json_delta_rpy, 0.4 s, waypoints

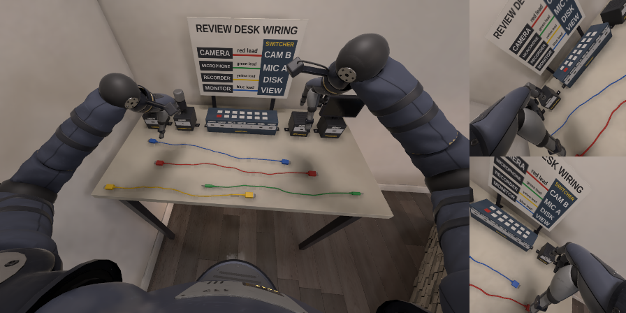R 559 -155 1108, 0 0 -100, 100 0 0, 72, tips 15 -12 123, 15 106 124, 6 44 74, -10 40 66, -21 39 59. L 546 279 1042, 10 13 -99, -98 19 -8, 72, tips 15 12 123, 15 -105 124, 6 -44 74, -10 -40 66, -21 -39 60. Camera 125 8 1427, 61 7 -79, 11 -99 0

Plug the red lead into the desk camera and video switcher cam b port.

{"right": {"position": {"x": 0.5, "y": 0.6, "z": 0.2}, "thumb": {"thumb_x": -0.2, "thumb_y": 0.3, "thumb_z": 0.1}, "index": {"index_x": 0.1, "index_y": 0.1, "index_z": 0.3}, "middle": {"middle_x": 0.2, "middle_y": 0.1, "middle_z": 0.0}, "ring": {"ring_x": -0.2, "ring_y": 0.4, "ring_z": 0.9}, "little": {"little_x": -0.2, "little_y": 0.0, "little_z": 0.4}}, "left": {"position": {"x": -1.4, "y": 10.1, "z": -50.0}, "rotation": {"roll": 13.2, "pitch": -5.4, "yaw": -11.1}, "thumb": {"thumb_x": -0.1, "thumb_y": -0.3, "thumb_z": 0.1}, "index": {"index_x": -0.1, "index_y": -0.2, "index_z": 0.5}, "middle": {"middle_x": 0.1, "middle_y": 0.2, "middle_z": 0.4}, "ring": {"ring_x": 0.2, "ring_y": 0.0, "ring_z": 0.6}, "little": {"little_x": 0.2, "little_y": -0.1, "little_z": 0.0}}}
